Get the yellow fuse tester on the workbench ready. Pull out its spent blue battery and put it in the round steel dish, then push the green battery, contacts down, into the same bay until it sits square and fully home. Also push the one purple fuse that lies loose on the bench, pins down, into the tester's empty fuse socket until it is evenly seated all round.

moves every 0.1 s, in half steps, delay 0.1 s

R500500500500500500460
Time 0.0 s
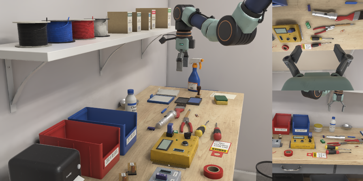C514 R551553569500600500536500593096e583508500

R497506490500492496460
R492514477501480487460
R486528460503462477460
R479542444506448470467
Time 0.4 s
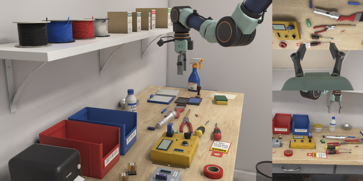C514 R549556564509600501521497598060e580510497

R476556432510436463500
R472562426514428460500
R472564424514426460500
R473564427516426461500
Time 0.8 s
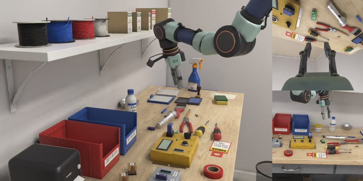C514 R543569549531593520469490594041e577517481

R474560429518426462500
R474552431519430463500
R476548432520434465500
R477544439522440472500
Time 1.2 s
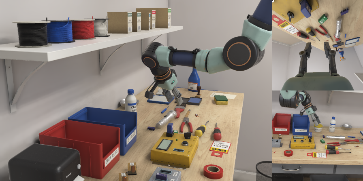C514 R538580534537578551424495564041e581523465

R482544449520450478500
R487546462517462483500
R491542475513474490500
R495536485506486496500
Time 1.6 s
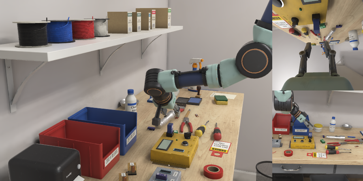C514 R535590525529565570407500538041e584525458

R495524496
hold
hold
hold
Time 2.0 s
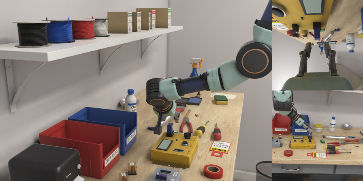C514 R534593525528564571407500536041e584525458

hold
R502510501
R502520501
R500528500
R500532500
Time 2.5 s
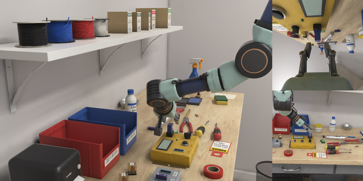C514 R534596525528564571407500536041e582524459

R498528499
R500520500
R500512500
R500506500
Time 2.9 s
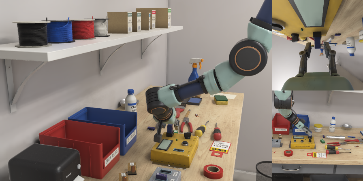C514 R535601525528564571407500536041e579523460

hold
hold
R500500500500500500460
hold
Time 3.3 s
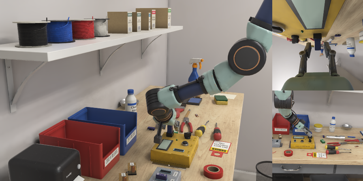C514 R534601525528564571407500536041e579523460

hold
hold
hold
R500500500
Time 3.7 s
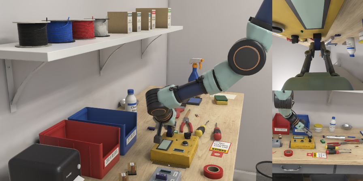C514 R534601525528564571407500536017e579523460

hold
hold
R500496500
R500490500
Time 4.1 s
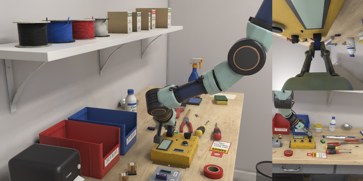C514 R534601525527565571407500536016e579523460

R500480500
R500472500
R500468500
R501464503499502502500
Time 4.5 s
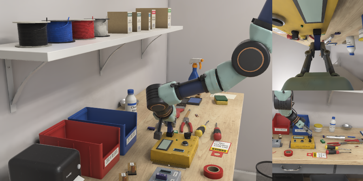C514 R534596525527565571407500536016e582524459

R503454514496514511500
R507446531488530523500
R510446549482544538500
R513450564481556553500
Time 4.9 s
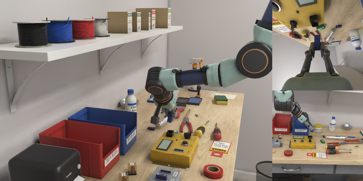C514 R536584532527578557420485559016e585525461

R515454569482560560500
R515454569488560562500
R517450569494562564500
R517448571495560565500
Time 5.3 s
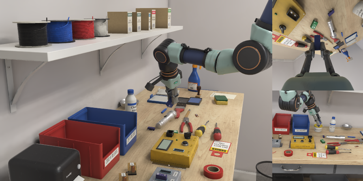C514 R539576545512590542460466585016e587524468

R520444575498560568500
R520442573501556567500
R519448566503550562500
R517454561506542554500
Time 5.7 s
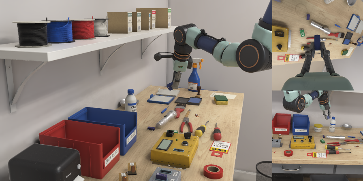C514 R544562562482588544523461589016e592524472

R516460552508534544500
R513468542509528536500
R509478532509522525500
R507488520508516518500
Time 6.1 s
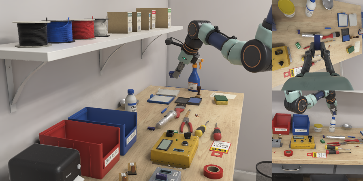C514 R546556570471580553547464581016e596525472

R503494510
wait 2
R500500500500500500500
hold
R500508500e501508498
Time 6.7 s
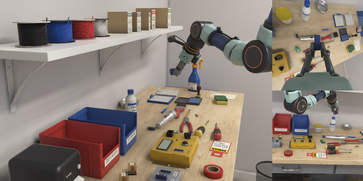C514 R547556572469578555551465578016e596525472

R500520500e501520498
R501532498e501534498
R500544500e501542498
R500554500e501544498
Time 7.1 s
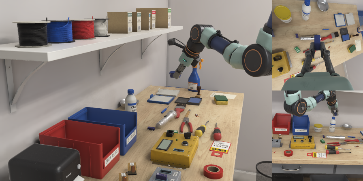C514 R547561571470578555551465578016e596531471

R500550500e501542498
R500544500e501542498
R500540500e500542500
R500540500e500542500
